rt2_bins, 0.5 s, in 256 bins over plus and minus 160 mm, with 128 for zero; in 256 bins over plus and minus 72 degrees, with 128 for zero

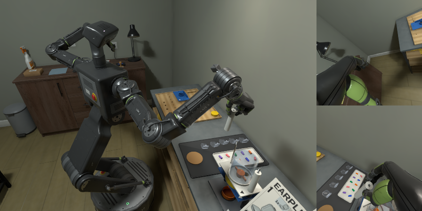R 250 -648 382, 13 22 -97, 88 -47 1, 13, tips 15 32 124, 24 59 126, 6 59 126, -10 43 56, -22 42 51. L 311 482 386, 0 0 -100, -100 0 0, 96, tips 15 12 123, 21 -106 124, 4 -106 125, -13 -107 122, -28 -104 102. Base. Camera -376 -891 815, 56 62 -55, 73 -68 -3

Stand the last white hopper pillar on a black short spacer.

0 108 87 130 129 128 127 254 128 128 128 128 128 128 128 128 128 128 128 128 128 128 128 128 127 128 128 128 128 0 128 128 128 128 128 128 128 128 128 128 128 128 128 128 128 128 128 128
